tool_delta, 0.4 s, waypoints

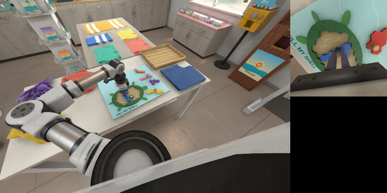R -149 542 428, 0 100 0, -37 0 93, 14. Camera 581, 0 81 59, 100 0 0

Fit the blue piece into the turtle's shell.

R496499459500500512487
